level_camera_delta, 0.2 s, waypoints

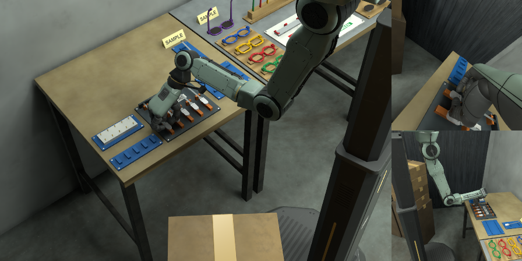R -165 1309 1171, 0 100 0, -80 0 -60, 7, tips 22 38 129, 24 75 131, 8 52 89, -13 49 80. Base. Camera 1324, -3 75 66, 100 5 0

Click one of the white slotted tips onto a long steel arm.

R500500500500500500497t500501500i500498500m500500499r500500500
